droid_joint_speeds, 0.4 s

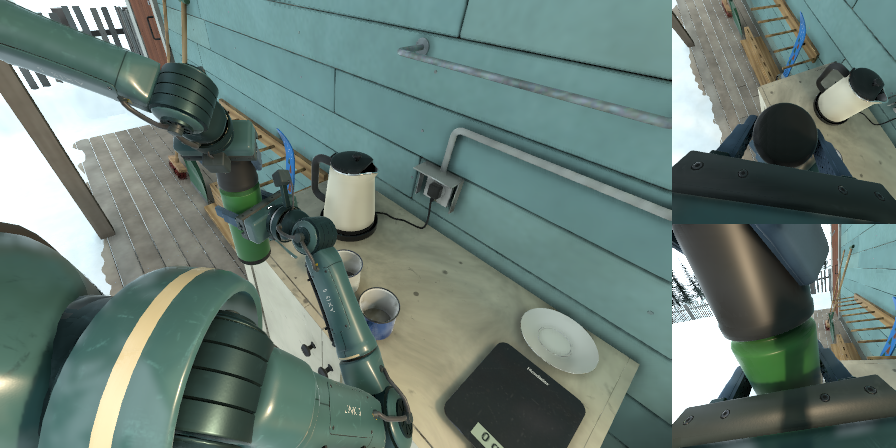R joints 9 33 -9 129 -102 49 -28, 435 -90 243, 50 85 -13, 86 -51 0, 72. L joints 146 -13 -114 91 -71 69 103, 429 -106 339, 63 11 -77, 16 -99 -1, 73. Torso joints 438. Camera -38 -338 625, 75 7 -66, 11 -99 2

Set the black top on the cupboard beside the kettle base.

[-0.01, 0.00, 0.00, 0.00, 0.00, 0.00, -0.01, 0.44, -0.09, -0.03, 0.08, -0.13, -0.02, 0.23, 0.09, 0.43, 0.002]
